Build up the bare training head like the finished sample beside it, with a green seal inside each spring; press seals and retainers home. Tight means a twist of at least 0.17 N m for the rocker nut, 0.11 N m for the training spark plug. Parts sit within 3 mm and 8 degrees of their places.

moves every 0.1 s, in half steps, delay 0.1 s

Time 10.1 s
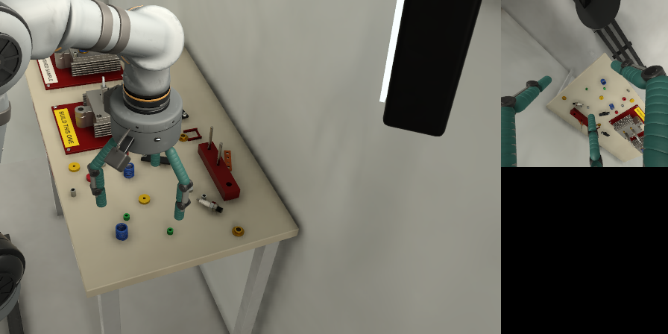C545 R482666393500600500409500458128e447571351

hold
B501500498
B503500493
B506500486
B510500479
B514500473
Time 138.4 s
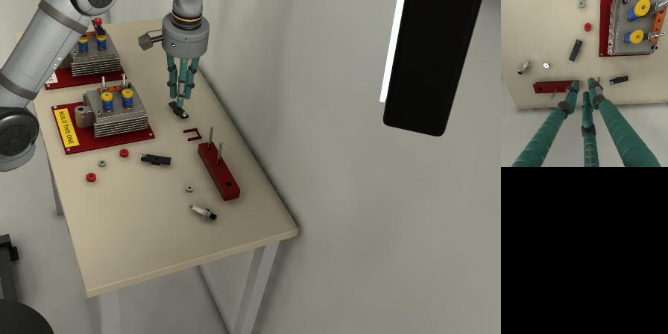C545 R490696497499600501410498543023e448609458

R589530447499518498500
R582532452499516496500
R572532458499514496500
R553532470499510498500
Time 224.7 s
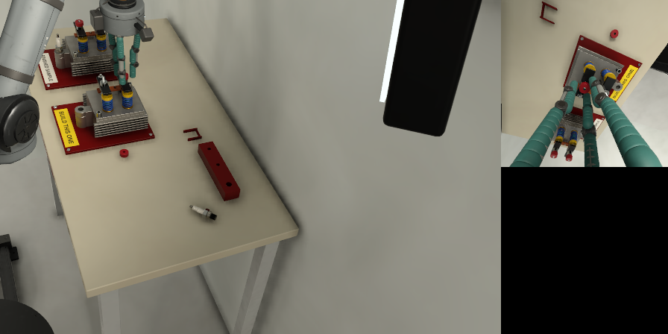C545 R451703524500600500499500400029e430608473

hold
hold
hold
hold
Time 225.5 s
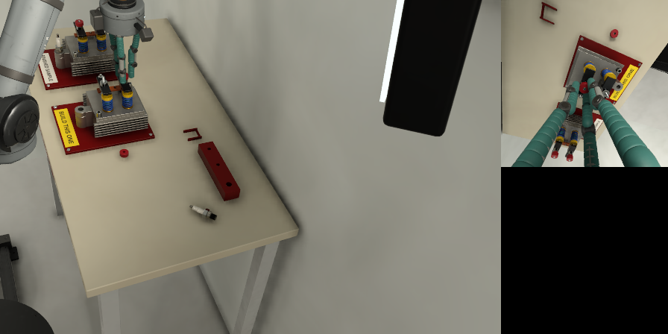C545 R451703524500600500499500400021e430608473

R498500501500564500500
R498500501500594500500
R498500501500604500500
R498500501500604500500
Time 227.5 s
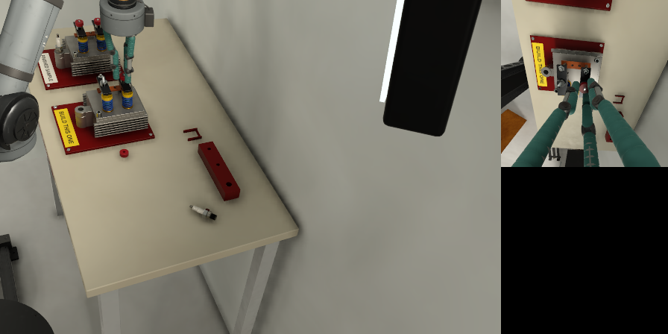C545 R450703524500600500547500588021e430608474

R500502500500604500500
R500502500500594500500
R500502500500576500500
R500502500500562500500
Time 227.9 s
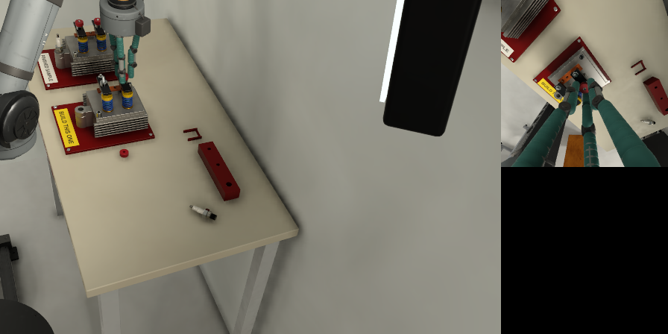C545 R450703524500600500593500535021e429607474

R500502500500556500500
R500502500500544500500
R500502500498522501500
hold
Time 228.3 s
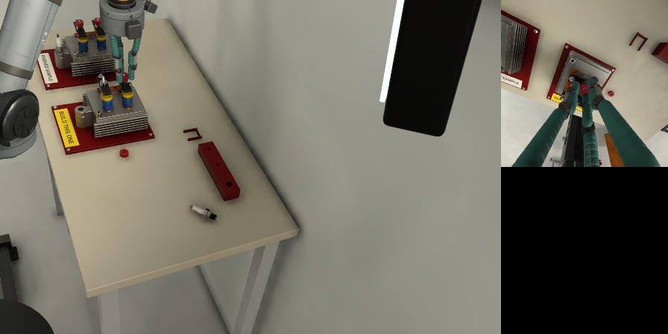C545 R450703525500600500600500501021e429607475

R500502500500502500500
hold
R500502500500502500500
hold
R500502500500502500510
R500502500500502500509
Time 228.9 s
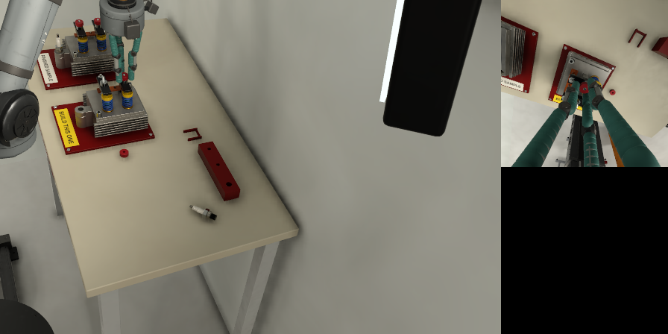C545 R450703525500600500600500500021e429607475

hold
hold
R501488497500498500500
R500470496
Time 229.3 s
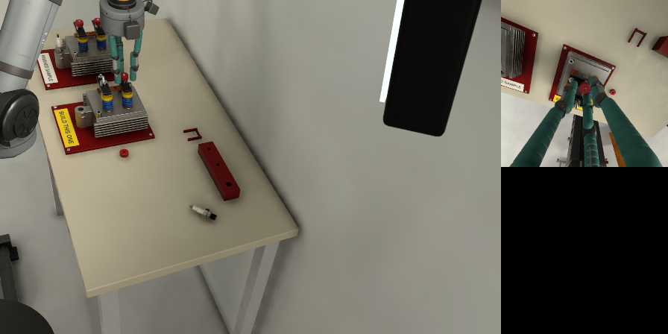C545 R450702524500600500600500500030e429606474

R503464481500480500500
R505476459500446500500
R510496444500424500508
R510514440500416500500e509494451
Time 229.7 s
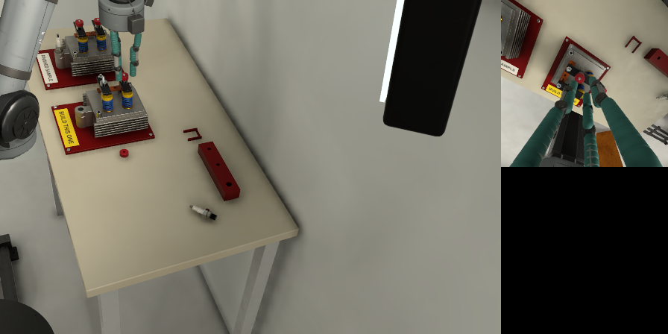C545 R452698517500600500594500533031e429603467

R509526442500416500500
R508532445498416501500
R508536449498416501500
R507542452500414500500
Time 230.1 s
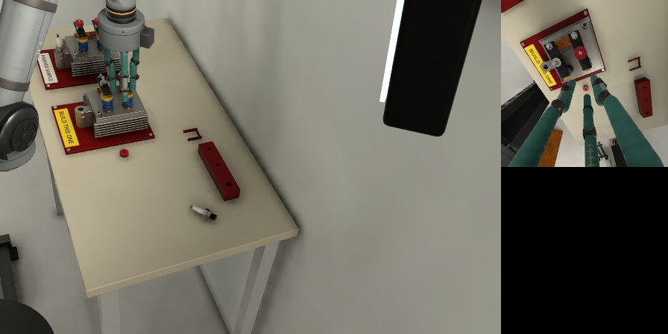C545 R453704505500600500557500582038e431602459

R507544454500416500500
R508546456500416500500
R508548460500416500500
R506552465500416500500
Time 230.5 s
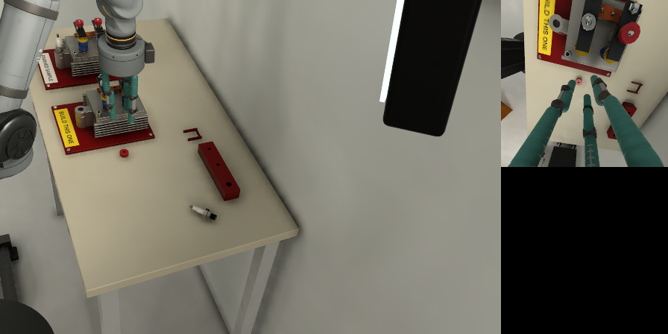C545 R455714496500600500498500600038e433603455

R505554470498416501500
R503556475498416501500
R503556481500426500500
R502552488500444500500
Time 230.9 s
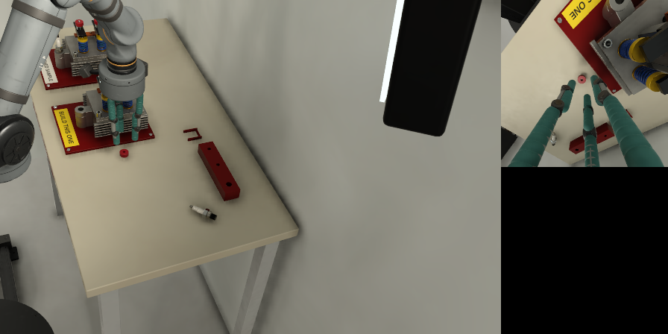C545 R456726490500600500442500581038e436608457

R501536493500464500500
R499516498
hold
hold
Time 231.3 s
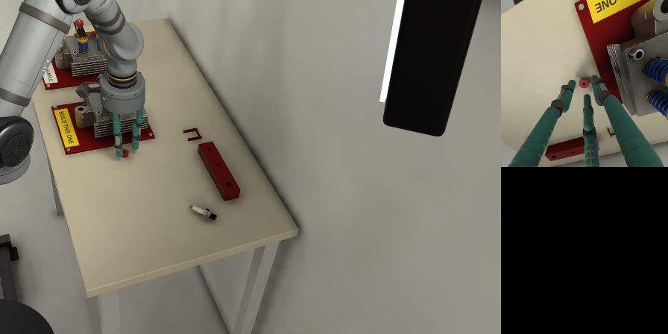C545 R456731489500600500429500571038e438610459

hold
R502512499
R501522497
R502524499
